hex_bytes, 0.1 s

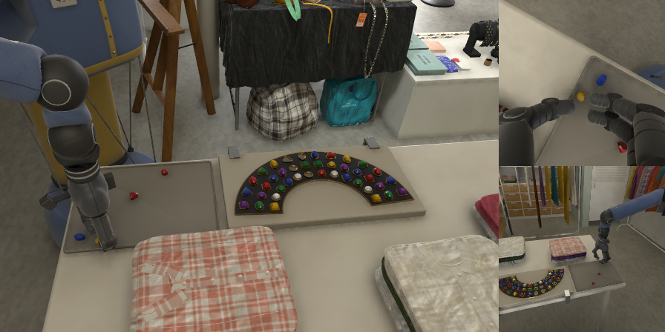R -288 720 584, -1 100 0, -53 -1 85, 20, tips 0 -22 159, 15 20 160, -15 20 160. Base. Camera 725, 2 66 75, 100 -3 0

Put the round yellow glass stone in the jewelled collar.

8017F1829800800800DEA800800800800800800800800800800800800
